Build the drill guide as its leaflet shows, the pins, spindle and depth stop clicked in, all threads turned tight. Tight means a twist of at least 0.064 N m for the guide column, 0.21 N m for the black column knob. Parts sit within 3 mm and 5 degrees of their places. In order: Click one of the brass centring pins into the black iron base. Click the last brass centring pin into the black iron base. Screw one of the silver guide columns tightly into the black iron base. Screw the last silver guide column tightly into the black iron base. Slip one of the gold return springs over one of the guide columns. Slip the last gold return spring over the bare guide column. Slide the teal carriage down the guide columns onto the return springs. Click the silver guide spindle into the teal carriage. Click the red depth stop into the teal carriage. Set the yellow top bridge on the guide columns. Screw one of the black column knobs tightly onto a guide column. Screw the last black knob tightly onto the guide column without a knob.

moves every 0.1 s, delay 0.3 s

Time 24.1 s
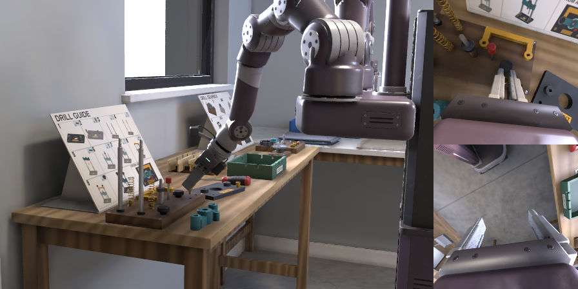C510 R614541683499600500417499556094e600429643 L483599629439578516525500597012e530491593

hold
L505499506500504500500
L511500514500508500500
L520500527501514500500
L528501538501520500500
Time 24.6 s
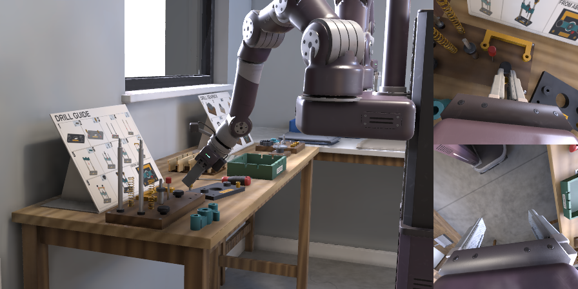C510 R614541683499600500417499556094e600428643 L483598629439578516526500597012e531490593

L531502542500522500500
L529504539500521499500
L522508529500516499500
L514510517501510500500
